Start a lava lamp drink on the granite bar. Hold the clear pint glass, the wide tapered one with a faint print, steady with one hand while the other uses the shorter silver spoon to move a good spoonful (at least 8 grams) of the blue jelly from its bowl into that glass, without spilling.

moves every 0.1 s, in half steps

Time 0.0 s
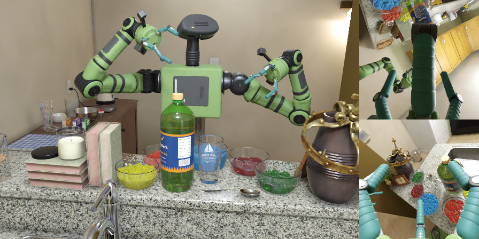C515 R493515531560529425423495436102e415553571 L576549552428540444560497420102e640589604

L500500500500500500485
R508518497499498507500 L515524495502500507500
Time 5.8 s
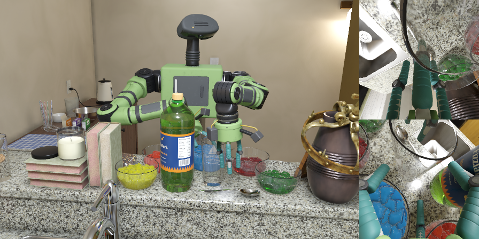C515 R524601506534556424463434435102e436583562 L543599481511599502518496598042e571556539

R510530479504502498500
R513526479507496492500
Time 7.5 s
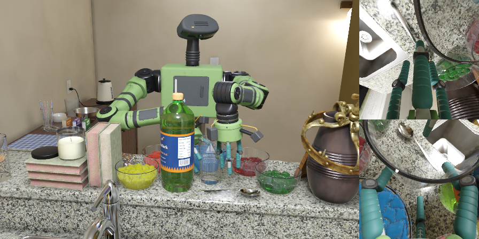C515 R526607504542557430460442429089e435586564 L543599481511599502518496598042e571556539

hold
hold
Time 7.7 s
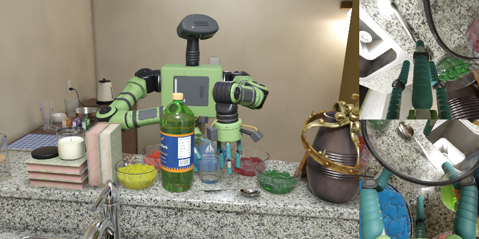C515 R525607505543557430460442429088e435587564 L543599481511599502518496598042e571556539

hold
R498502499500500500504
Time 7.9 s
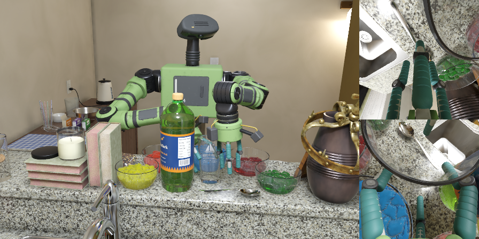C515 R525607505543557430460442429088e435586564 L543599481511599502518496598042e571556539

hold
hold
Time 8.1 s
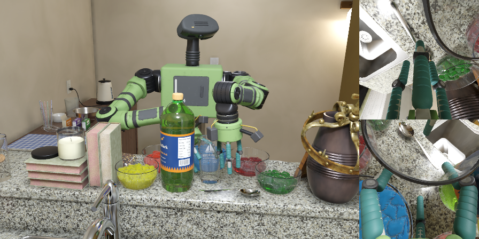C515 R525607505543557430460443429088e435587564 L543599481511599502518496598042e571556539

L493530499
L486558498
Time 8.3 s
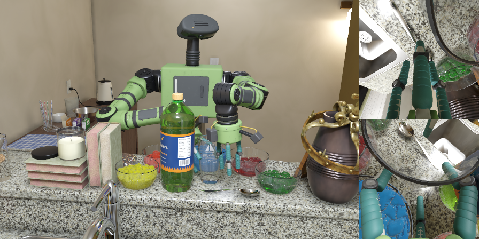C515 R525607505543557430460442429088e435587564 L542602481511599502518496598042e571556539

L484576500
L489566498500498500500
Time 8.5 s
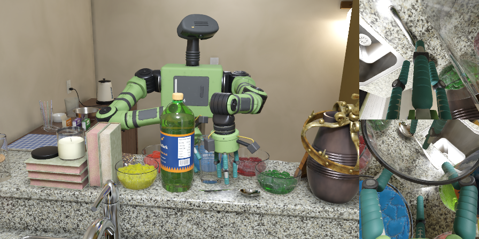C515 R525607505543557430460443429088e435587564 L541609481511599502518496598042e570560539

L496556499
L498548499
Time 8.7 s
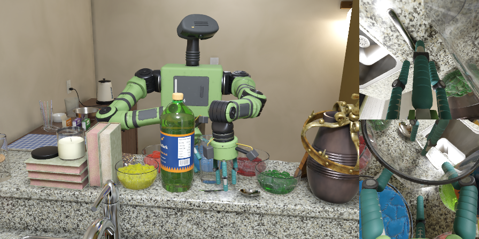C515 R525607505543557430460443429088e435587564 L540614480511599503518495598042e569563539

L500538500
L500532500
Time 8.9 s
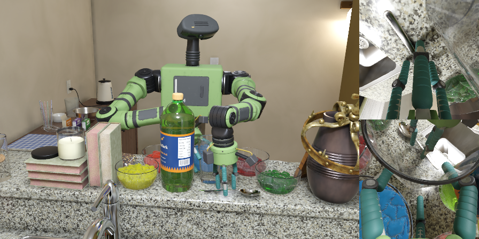C515 R526607505543557430460443429088e435587564 L540618481511599503518495598042e569565539

L498518499
L498508499
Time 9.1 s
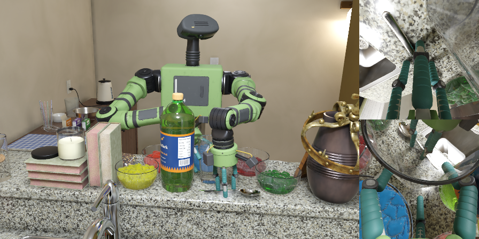C515 R525607505543557430460442429088e435587564 L540618481510599502518496598042e569566539

hold
L498506499500500497460
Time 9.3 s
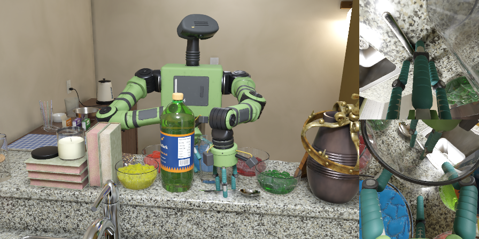C515 R525607505543557430460442429088e435587564 L540618481510599502518496598042e569566539

L498506499500500497460
L498506499498500499460
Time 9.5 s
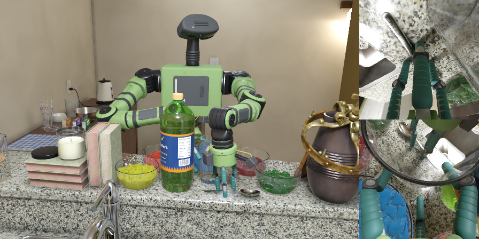C515 R525607505543557430460442429088e435587564 L540618481511599502518496598042e569566539

L500506497500500500500
L503506497500500500461
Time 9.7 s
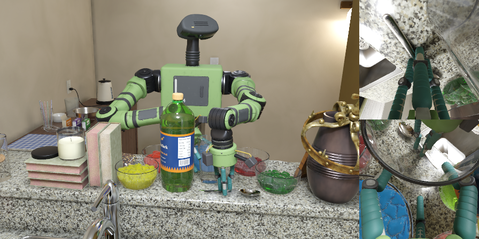C515 R525607505543557430460442429088e435587564 L540619481511599502518496598014e569566539

L503506497
L501500498
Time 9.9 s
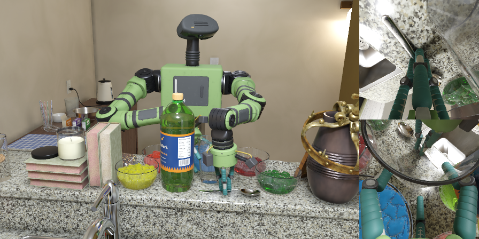C515 R525607505543557430460443429088e435587564 L540619481510599502518496598013e569566539

L501484498
L501460498
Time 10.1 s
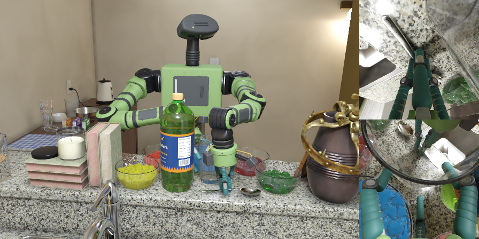C515 R525607505543557430460443429088e435587564 L540617481511599503518496598013e569566539

R500502497 L500434497
R501502496 L498420499
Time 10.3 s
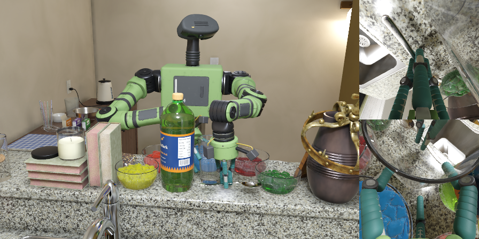C515 R526607505543557430460443428088e435587564 L541611480511599502518496598013e570563539

R500500494 L497412500
R501500493 L499412502
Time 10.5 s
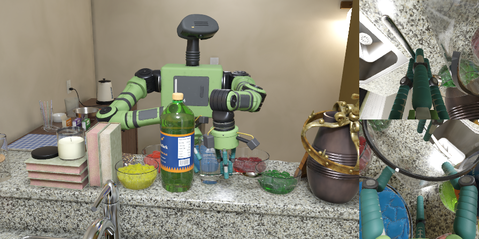C515 R526607505543557430460443428088e435587564 L540602480511599502518496598013e569558539

L499438502
L500470500
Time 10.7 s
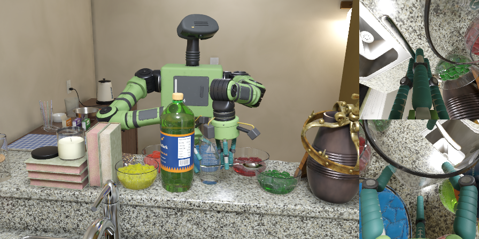C515 R526607504543557430460443428088e435586564 L540597481511599502518496598013e568554539

hold
hold
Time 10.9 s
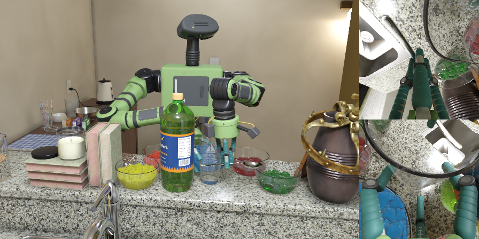C515 R526607504543557430460443428088e435586564 L540596481511599502518496598013e567554539

L498502499
L500498497497500497500
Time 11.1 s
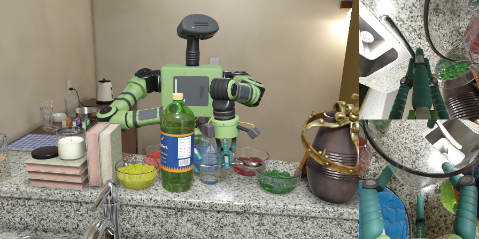C515 R526607504543557430460443428088e435586564 L540597480511599502518496598013e567554539

L506474490484506494500
L514448478472510489500
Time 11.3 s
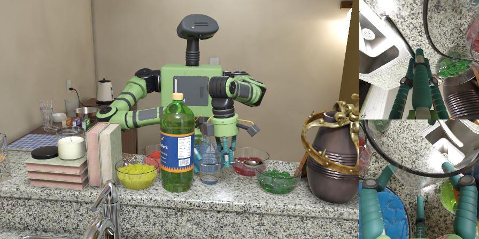C515 R526607504543557430460443428088e435586564 L541594479513599496520501598013e569553539

L521432470464514487500
L522432471461514487500
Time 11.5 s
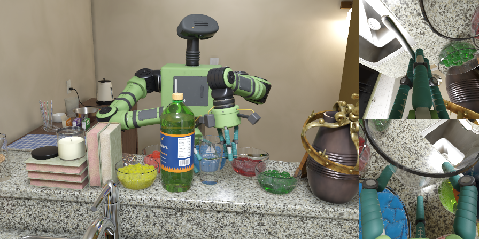C515 R526607504543557430460443428088e435586564 L542589477516598487523509597013e573551539

L521442476459514486500
L523454480462516486500
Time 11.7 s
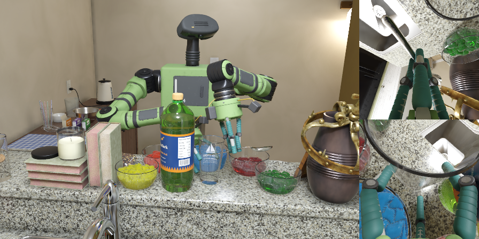C515 R526607504543557430460443429088e435586564 L545582474520593470530523593013e578550539

L522476487478522486500
L522490493495528485500
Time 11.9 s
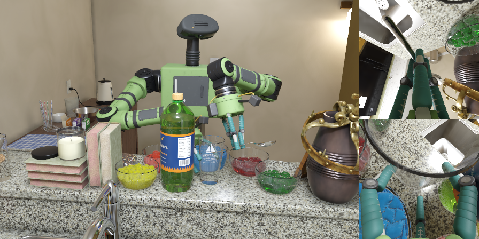C515 R526607504543557430460443429088e435586564 L546580473522590463535528589013e583549540

L524498497507534485500
L524500500513538485500
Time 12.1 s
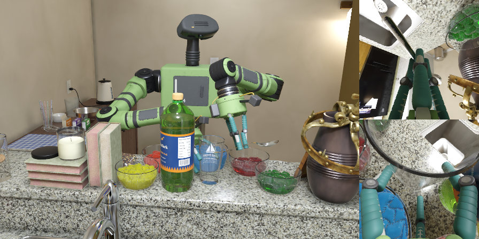C515 R526607504543557430460443429088e435586564 L549580473523590462546524585013e584549540

L527500502516538485500
L526502504517538483500
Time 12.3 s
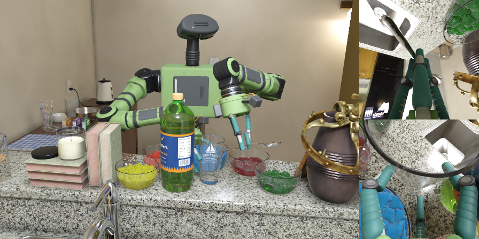C515 R526607504543557430460443429088e435586564 L552580473522591465560516578013e586549541

L527502505517538483500
L530502505517538483500
